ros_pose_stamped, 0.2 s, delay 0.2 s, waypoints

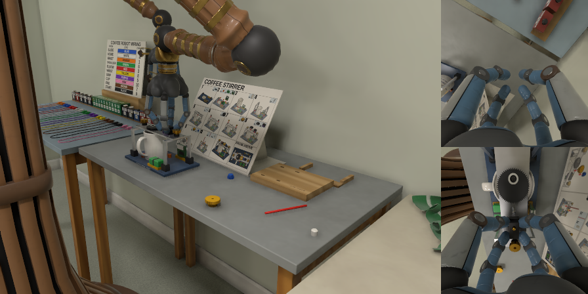R 400 -40 143, 1 5 -100, 69 -73 -3, 29, tips 0 -26 178, 23 0 178, 1 23 178, -24 -1 178. L 637 312 207, 0 1 -100, 28 96 1, 32, tips 0 26 179, 25 0 179, 0 -26 179, -25 0 178. Base. Camera -281 -1000 452, 66 68 -31, 72 -69 1
right_pose: {position: {x: 0.4001, y: -0.0404, z: 0.1433}, orientation: {x: -0.929, y: -0.369, z: -0.013, w: 0.022}}
right_gripper: {position: 0.0293}
right_thumb: {thumb_x: 0.0000, thumb_y: -0.0259, thumb_z: 0.1776}
right_index: {index_x: 0.0233, index_y: 0.0003, index_z: 0.1778}
right_middle: {middle_x: 0.0009, middle_y: 0.0230, middle_z: 0.1781}
right_ring: {ring_x: -0.0239, ring_y: -0.0013, ring_z: 0.1783}
left_pose: {position: {x: 0.6369, y: 0.3115, z: 0.2072}, orientation: {x: -0.144, y: -0.990, z: -0.003, w: 0.003}}
left_gripper: {position: 0.0318}
left_thumb: {thumb_x: 0.0000, thumb_y: 0.0256, thumb_z: 0.1788}
left_index: {index_x: 0.0252, index_y: -0.0002, index_z: 0.1787}
left_middle: {middle_x: 0.0001, middle_y: -0.0257, middle_z: 0.1787}
left_ring: {ring_x: -0.0254, ring_y: -0.0002, ring_z: 0.1784}
base: {forward: 0.0000, left: 0.0000, turn_left: 0.000}

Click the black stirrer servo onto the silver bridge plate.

right_pose: {position: {x: 0.3998, y: -0.0408, z: 0.1347}, orientation: {x: -0.928, y: -0.372, z: -0.011, w: 0.021}}
right_gripper: {position: 0.0145}
right_thumb: {thumb_x: 0.0000, thumb_y: -0.0218, thumb_z: 0.1757}
right_index: {index_x: 0.0164, index_y: -0.0045, index_z: 0.1743}
right_middle: {middle_x: -0.0041, middle_y: 0.0164, middle_z: 0.1747}
right_ring: {ring_x: -0.0157, ring_y: 0.0036, ring_z: 0.1743}
left_pose: {position: {x: 0.6370, y: 0.3116, z: 0.2072}, orientation: {x: -0.144, y: -0.990, z: -0.003, w: 0.003}}
left_gripper: {position: 0.0319}
left_thumb: {thumb_x: 0.0000, thumb_y: 0.0257, thumb_z: 0.1792}
left_index: {index_x: 0.0256, index_y: -0.0003, index_z: 0.1788}
left_middle: {middle_x: 0.0001, middle_y: -0.0261, middle_z: 0.1789}
left_ring: {ring_x: -0.0257, ring_y: -0.0002, ring_z: 0.1786}
base: {forward: 0.0007, left: 0.0000, turn_left: 0.000}
